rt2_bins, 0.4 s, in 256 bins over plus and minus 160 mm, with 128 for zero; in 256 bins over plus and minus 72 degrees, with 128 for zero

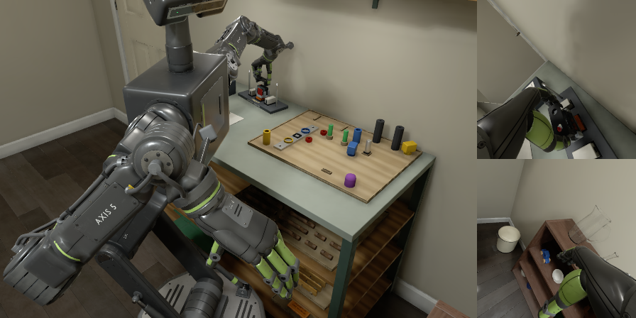R 314 -461 359, 0 0 -100, 100 0 0, 96, tips 15 -12 123, 21 106 124, 4 106 125, -13 107 122, -28 104 102. L 37 870 118, 1 0 -100, 77 -63 1, 65, tips 15 -7 125, 23 -87 125, 6 -87 125, -10 -43 56, -22 -42 51. Base. Camera 406 -826 801, -24 80 -55, 96 27 -1

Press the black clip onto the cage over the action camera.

0 128 128 128 128 128 128 0 128 128 128 128 128 128 128 128 128 128 128 128 128 128 128 127 128 119 128 128 128 120 128 128 128 128 128 128 128 128 128 128 128 128 128 128 128 128 128 128
